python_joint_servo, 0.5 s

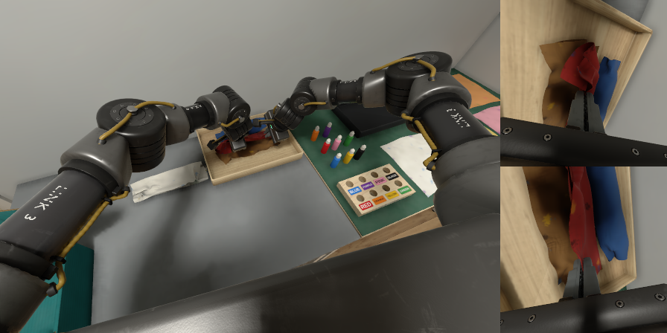R joints 83 31 -112 83 -38 -20 38, 669 -226 67, 48 14 -87, 86 12 50, 3. L joints 80 -18 -110 46 -57 -22 71, 656 -87 78, 50 -2 -86, 86 12 50, 3. Torso joints 789. Base. Head -14 55. Camera 120 -18 673, 56 -14 -82, -24 -97 0
right.servo_j([1.452, 0.545, -1.961, 1.457, -0.670, -0.353, 0.670])
right.gripper.move(0.003)
left.servo_j([1.402, -0.309, -1.918, 0.801, -1.004, -0.386, 1.234])
left.gripper.move(0.003)
torso.move(0.789)
base.move(0.000, 0.000, 0.000)
head.move(-0.243, 0.961)

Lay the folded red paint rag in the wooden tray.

right.servo_j([1.445, 0.545, -1.964, 1.428, -0.694, -0.311, 0.663])
right.gripper.move(0.004)
left.servo_j([1.345, -0.393, -1.934, 0.572, -0.930, -0.266, 1.110])
left.gripper.move(0.004)
